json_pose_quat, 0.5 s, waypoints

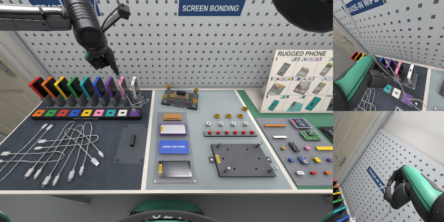R 558 254 529, 42 38 -82, 63 54 57, 0, tips 18 39 107, 19 52 108, 7 44 65, -10 42 57, -22 41 52. L 546 197 245, 20 -17 -96, -71 -71 -2, 0, tips 15 -39 125, 16 -52 126, 7 -45 63, -10 -43 56, -22 -42 51. Base. Head 0 43. Camera 118 0 488, 67 0 -74, 0 -100 0
{"right": {"position": [0.558, 0.254, 0.529], "rotation": [0.120, 0.398, 0.868, 0.271], "gripper": 0.000, "thumb": [0.018, 0.039, 0.107], "index": [0.019, 0.052, 0.108], "middle": [0.007, 0.044, 0.065], "ring": [-0.010, 0.042, 0.057], "little": [-0.022, 0.041, 0.052]}, "left": {"position": [0.546, 0.197, 0.245], "rotation": [0.042, 0.915, -0.381, 0.127], "gripper": 0.000, "thumb": [0.015, -0.039, 0.125], "index": [0.016, -0.052, 0.126], "middle": [0.007, -0.045, 0.063], "ring": [-0.010, -0.043, 0.056], "little": [-0.022, -0.042, 0.051]}, "base": [0.000, 0.000, 0.000], "head": [-0.001, 0.756]}

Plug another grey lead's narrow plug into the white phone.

{"right": {"position": [0.561, 0.233, 0.470], "rotation": [0.123, 0.402, 0.865, 0.274], "thumb": [0.018, 0.044, 0.104], "index": [0.021, 0.047, 0.105], "ring": [-0.011, 0.042, 0.057], "little": [-0.021, 0.041, 0.053]}, "left": {"position": [0.573, 0.186, 0.240], "rotation": [0.030, 0.967, -0.218, 0.127], "thumb": [0.016, -0.055, 0.120], "index": [0.019, -0.038, 0.120]}}
